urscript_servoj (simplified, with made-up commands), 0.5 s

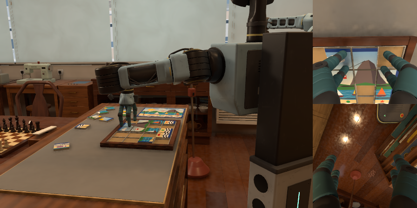R joints -5 120 14 100 -59 92 106, 412 -411 265, 0 0 -100, 0 100 0, 112, tips 19 -66 131, 19 66 131, -19 66 131, -19 -66 131. L joints 72 65 -77 100 -98 88 -3, 476 326 49, 0 0 -100, 80 -60 0, 73, tips 19 45 131, 19 -44 131, -19 -44 131, -19 43 131. Torso joints 703. Base. Camera -648 709 397, 88 -41 -22, -43 -90 -2
right: servoj([-0.0936, 2.1001, 0.2480, 1.7403, -1.0276, 1.6041, 1.8415])
right: rq_move(0)
right: set_thumb([0.019, -0.066, 0.131])
right: set_index([0.019, 0.066, 0.131])
right: set_middle([-0.019, 0.066, 0.131])
right: set_ring([-0.019, -0.066, 0.131])
left: servoj([1.2559, 1.1363, -1.3371, 1.7439, -1.7109, 1.5381, -0.0444])
left: rq_move(89)
left: set_thumb([0.019, 0.045, 0.131])
left: set_index([0.019, -0.044, 0.131])
left: set_middle([-0.019, -0.044, 0.131])
left: set_ring([-0.019, 0.043, 0.131])
set_torso([0.703])
set_base([0.000, 0.000, 0.0000])

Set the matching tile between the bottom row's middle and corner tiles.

right: servoj([-0.0925, 2.0998, 0.2477, 1.7411, -1.0277, 1.6044, 1.8420])
left: servoj([1.2309, 1.3751, -1.2962, 1.7276, -1.6483, 1.5145, -0.1429])
left: rq_move(81)
left: set_thumb([0.019, 0.046, 0.131])
left: set_index([0.019, -0.046, 0.131])
left: set_middle([-0.019, -0.046, 0.131])
left: set_ring([-0.019, 0.046, 0.131])
set_base([0.000, 0.000, -0.0002])
